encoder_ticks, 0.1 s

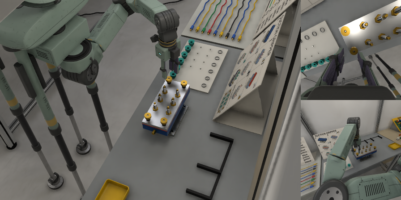R joints -95 102 61 123 63 106 161, 523 177 987, 0 0 -100, -27 -96 0, 39. Torso joints 605. Base. Camera 1073 -720 2029, -39 53 -75, 85 52 -8
968,3213,2744,3449,2763,3256,3875,39,605,0,0,2048

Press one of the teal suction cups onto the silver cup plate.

892,3244,2779,3415,2769,3226,3876,39,605,0,0,2048
